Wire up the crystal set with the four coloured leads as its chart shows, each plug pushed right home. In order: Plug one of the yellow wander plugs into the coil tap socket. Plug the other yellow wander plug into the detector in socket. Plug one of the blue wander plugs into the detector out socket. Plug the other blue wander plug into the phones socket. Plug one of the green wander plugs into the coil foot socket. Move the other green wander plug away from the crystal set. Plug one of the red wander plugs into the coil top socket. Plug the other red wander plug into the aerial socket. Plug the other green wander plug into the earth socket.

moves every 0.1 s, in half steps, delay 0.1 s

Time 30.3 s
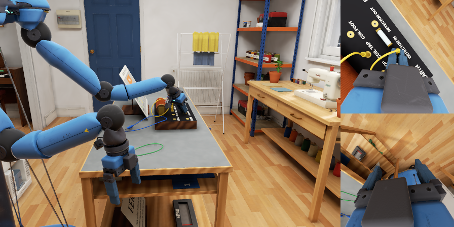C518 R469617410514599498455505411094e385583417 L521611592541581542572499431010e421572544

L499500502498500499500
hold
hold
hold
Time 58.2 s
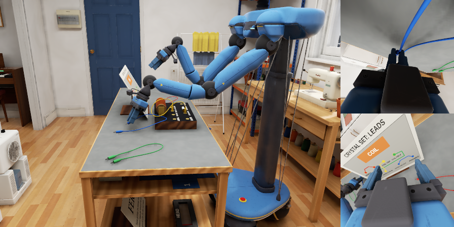C518 R469561674429570493517527595094e553588682 L448615562455587478555507417011e553577578

L523446546536436520500
L528448549539434525500
L534446551540436528500
L544448552539442530500
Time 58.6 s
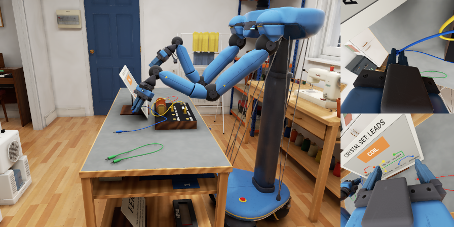C518 R469561674429570493517527595094e553588682 L454603572450584479582538457011e557581582

L552448552537446531500
L562452553536450533500
L569456552535456532500
L575462552535464531500
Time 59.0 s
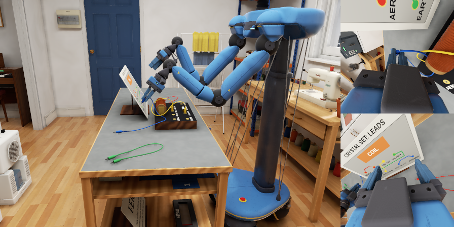C518 R469561674429570493517527595094e553588682 L466592584438576481577564505011e567590587

L579468551534468528500
L583476552535468524500
L585484553540466521500
L586492551545464517500
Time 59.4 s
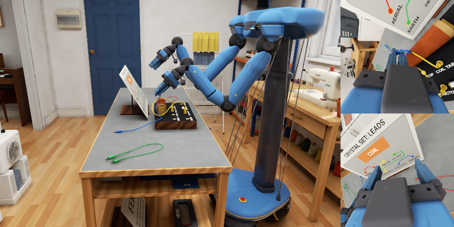C518 R469561674429570493517527595094e553588682 L484585595428567483557571541011e582599591

L584498550548464513500
L582506550554460509500
L580512549557456505500
L574518546558452502500
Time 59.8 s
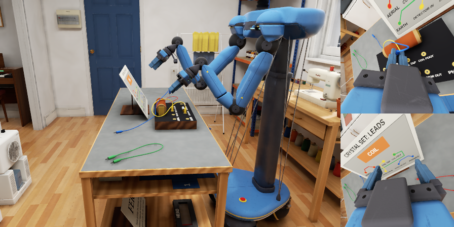C518 R469561674429570493517527595094e553588682 L503585606426566487532551580011e595604592

L571524543558450500500
L566528539557450497500
L555532532551454496500
L534542520533468495500
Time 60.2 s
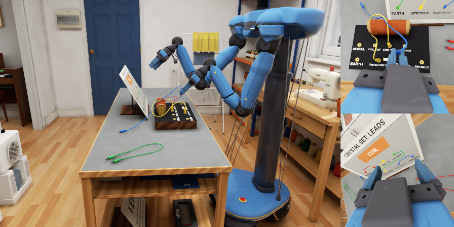C518 R470561674429570493517527595094e553588682 L518590615431572490498511599011e604607592

L514552510516486496500
L503550503
L502540501
L502524501
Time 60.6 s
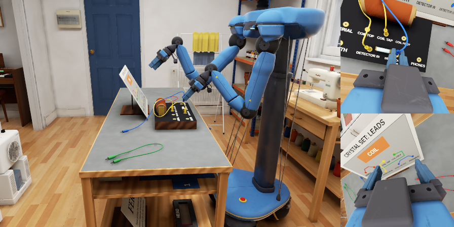C518 R469561674429570493517527595094e553588682 L521602617434574491487500599011e612608588

L502510501
hold
hold
hold
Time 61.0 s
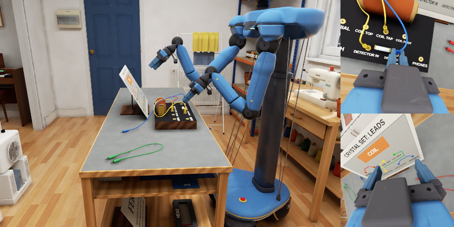C518 R470561674429570493517527595094e553588682 L521603617434574491488500599011e613608587

hold
hold
hold
hold
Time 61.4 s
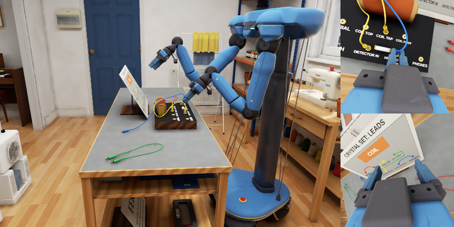C518 R469561674429570493517527595094e553588682 L521603617434574491488500599011e613608587

hold
hold
L497506503
L496512505
